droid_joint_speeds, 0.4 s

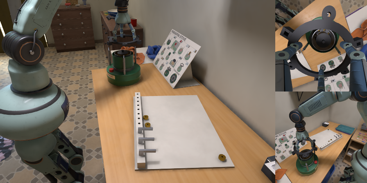R joints -36 31 82 -3 63 8, 461 325 292, 0 0 -100, 87 49 0, 116, tips 0 -65 148, 58 33 150, -58 34 151. Torso joints 315. Base. Camera 239 -846 644, 21 82 -53, 97 -26 -1

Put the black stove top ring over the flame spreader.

[-0.07, 0.13, 0.08, -0.01, -0.21, 0.03, 0.00, 0.000, 0.005, 0.002, 0.000, 0.000, 0.000, -0.002, -0.003, -0.001, 0.000, 0.000, 0.000, 0.000]
